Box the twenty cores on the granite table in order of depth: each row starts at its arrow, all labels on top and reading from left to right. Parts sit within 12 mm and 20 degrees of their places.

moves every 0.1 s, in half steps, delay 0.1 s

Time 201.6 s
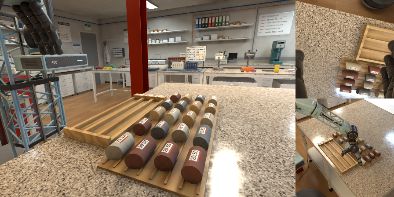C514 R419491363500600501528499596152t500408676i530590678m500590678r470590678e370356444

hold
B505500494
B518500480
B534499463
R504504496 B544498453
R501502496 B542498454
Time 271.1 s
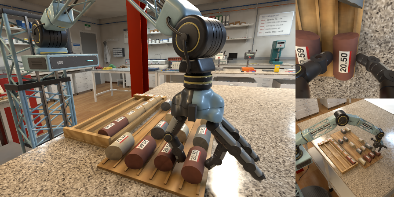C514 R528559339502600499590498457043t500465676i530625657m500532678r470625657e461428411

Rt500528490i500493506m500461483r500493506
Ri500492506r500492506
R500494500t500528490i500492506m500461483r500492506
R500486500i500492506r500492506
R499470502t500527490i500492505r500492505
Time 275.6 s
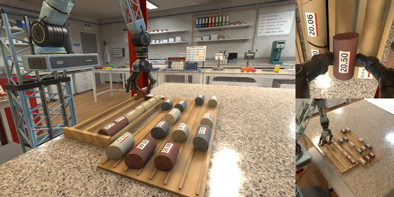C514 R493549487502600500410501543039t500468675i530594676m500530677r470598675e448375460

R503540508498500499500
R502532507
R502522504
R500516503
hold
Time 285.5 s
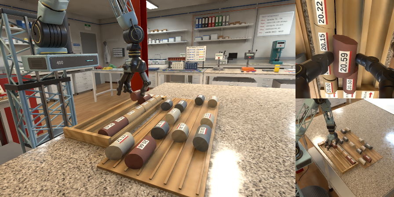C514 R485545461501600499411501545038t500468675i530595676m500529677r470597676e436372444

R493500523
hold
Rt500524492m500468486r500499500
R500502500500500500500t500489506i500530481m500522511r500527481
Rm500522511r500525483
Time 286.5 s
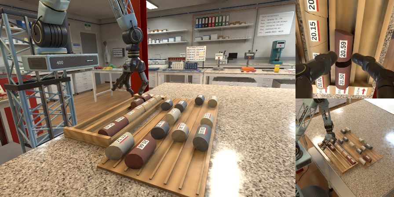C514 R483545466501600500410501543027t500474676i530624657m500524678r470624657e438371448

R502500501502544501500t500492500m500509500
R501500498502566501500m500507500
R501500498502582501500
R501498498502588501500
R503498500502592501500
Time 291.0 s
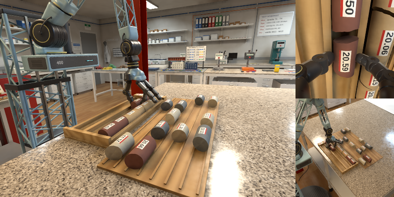C514 R484559466506600497590494457038t500468676i530620661m500530678r470620661e455378478

R500496500i500492506r500492506
R500486500i500492506r500492506
R500464500i500492505m500460482r500492505
R500442500i500492505r500492505
R498422499i500493504r500493504e440448546
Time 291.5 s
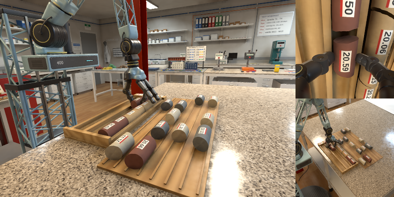C514 R484556466506600497590494457037t500469675i530609669m500530678r470610669e453375480

R500420500i500493504r500492504
R499456502
R496500499i500495502r500494503
R498518496r500494503
Ri500497501
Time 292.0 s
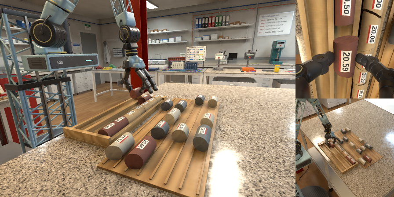C514 R484544466506600497590493457037t500469675i530600674m500530678r470599674e443367486

Ri500496501
hold
R500500500
R499512507
R500524513
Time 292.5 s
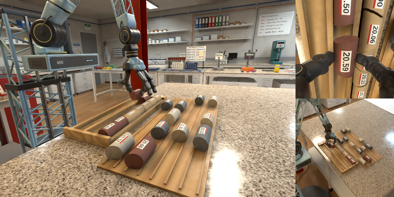C514 R484545466506600497590493457037t500469675i530594676m500530678r470595676e444368486

R501538517502500501500
R505542515
R504540514
R505534512500500500500
R505526510
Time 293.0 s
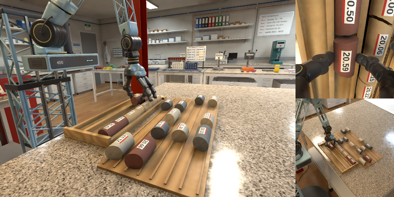C514 R484554470505600498590494457037t500469675i530594676m500530678r470595676e452374484

R503518505
hold
hold
hold
R499502502t500514496i500499501m500479493r500499500
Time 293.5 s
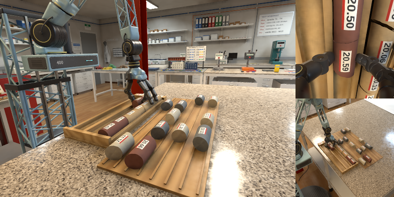C514 R485558471506600497590494457037t500469675i530597675m500530678r470597676e455377483

Rt500499500i500499500m500499500r500499500
Ri500499500m500501500r500499500
Rt500499500r500499501
R499492502
R499474502t500499500i500501500m500500499r500501500
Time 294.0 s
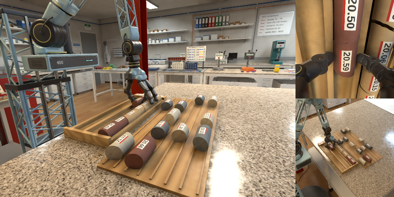C514 R485559471506600497590494457042t500467675i530598674m500533678r470598675e455377483

R499452489
R503432466i500506497r500506497
R506436434t500499500i500513493r500516491
R508458407t500499500i500515491r500516490
R510484387i500518488m500500501r500518487
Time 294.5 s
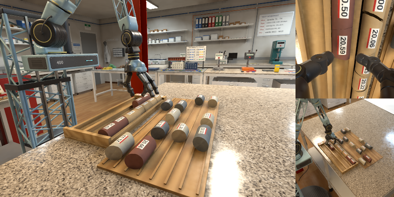C514 R486546465506600498590494457042t500467675i530603672m500532677r470604672e446369484

R510498380i500514490r500510492
R508502380t500499500i500511492r500510492
R506504382499500502500i500505496
R506506382i500503498e511524438
R509508382r500501499e511526438
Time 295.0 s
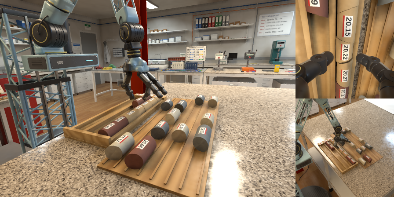C514 R488545436505600498590495457043t500466675i530623658m500533678r470623658e445371466

R509506382500500500500
R509504382
R509504382
R509506384
R509506384
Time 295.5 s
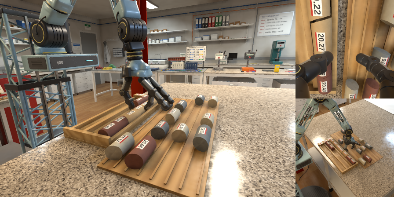C514 R491546405504600498590496457044t500466675i530625657m500532678r470624657e447378449

R508506383499502502500
R508506383
R511506383
R509506384e503544442
R507506390e503544444
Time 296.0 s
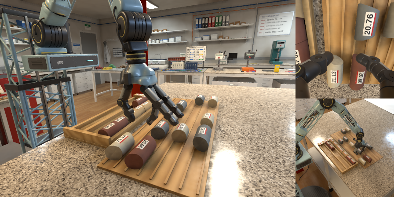C514 R494548375503600498590497457044t500466675i530625657m500532678r470624657e448388433

R506504407e502538454
R505502433
R503502460
hold
hold
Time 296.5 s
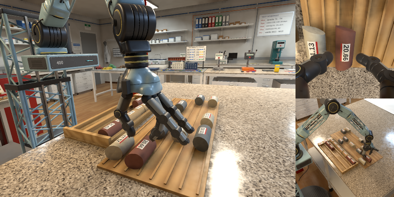C514 R495549354503600499590497457044t500466675i530625657m500532678r470624657e449397422

R502498501
hold
hold
R502514501t500498501m500502500
R502528501
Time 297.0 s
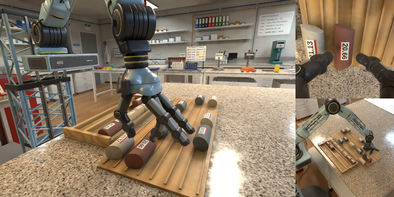C514 R495549354504600498590496457044t500466675i530625657m500532678r470624657e449397422

R502542501
R500542500t500499500
R499534502
R500522500
R500512500
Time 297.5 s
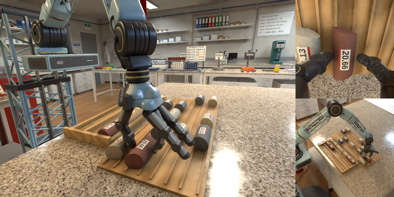C514 R496558354503600498590496457047t500464676i530625657m500534678r470624657e451402419

hold
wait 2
Rm500496500
Rm500494500
hold
Rm500494500
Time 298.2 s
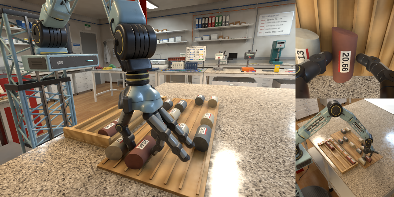C514 R496559354504600498590496457045t500463676i530625657m500532678r470624657e452403419

Rt500506499m500492498
Rt500516496i500497503m500477492r500495504
Rt500526491i500493506m500464484r500493506
Rt500528490i500491508m500461482r500493506
R500496500t500528490i500492507m500460482r500492506
